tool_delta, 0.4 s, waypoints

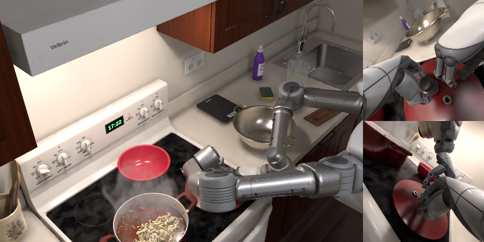R 205 1203 1138, -33 94 11, -89 -34 30, 14, tips 16 36 134, 26 66 135, 7 66 135, -11 43 71. L 131 1184 1185, 0 100 0, -29 0 -96, 49, tips 13 -18 134, 26 -83 135, 6 -84 135, -11 -43 71. Base. Camera 1248, -1 60 80, 100 1 0

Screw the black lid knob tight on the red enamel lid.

R500494515500500500501t500500501i500500500m500500500r500500500 L500500500500500500501t500500500m500500500r500500500 B500500500
